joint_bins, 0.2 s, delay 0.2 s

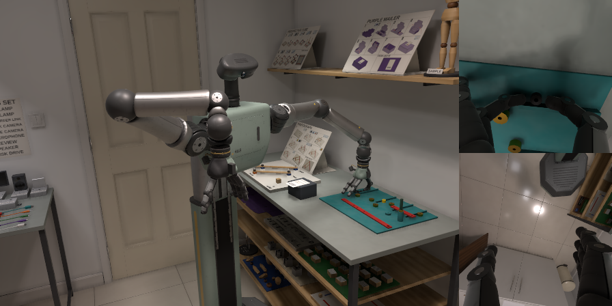R joints 163 60 -142 130 -85 33 55, 378 -347 351, 0 -1 -100, 0 100 -1, 126, tips 0 -75 145, 23 74 147, 0 74 147, -23 74 147. L joints 54 95 -96 70 -51 17 -39, 239 743 8, -1 -3 -100, 34 94 -3, 28, tips 0 24 128, 23 -102 129, 0 -22 130, -23 -102 129. Torso joints 768. Base. Camera 1197 -1017 800, -73 63 -27, 66 75 -5

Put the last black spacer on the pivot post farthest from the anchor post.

128 128 128 128 128 128 128 255 128 128 128 128 128 128 128 128 128 128 128 128 128 127 128 127 128 128 128 0 128 128 128 128 128 128 128 128 128 128 128 128 128 128 128 128
